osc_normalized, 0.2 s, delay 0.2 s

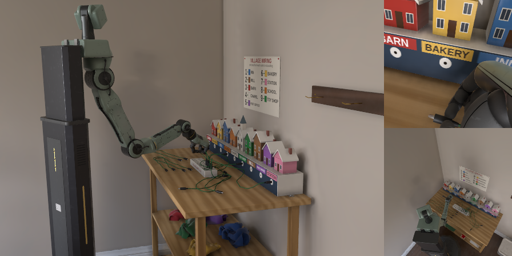R 749 -29 20, 26 40 -88, 83 -56 -1, 0, tips 23 42 129, 25 66 131, 8 52 77, -14 50 69. Base. Camera -1096 -1793 613, 70 69 -17, 70 -71 -2

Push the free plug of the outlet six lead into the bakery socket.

[0.040, 0.010, 0.056, 0.126, 0.048, -0.335, 1.00, 0.000, 0.024, -0.012, 0.001, -0.025, -0.012, 0.000, 0.008, 0.003, 0.000, 0.011, 0.001, 0.000, 0.000, 0.000]
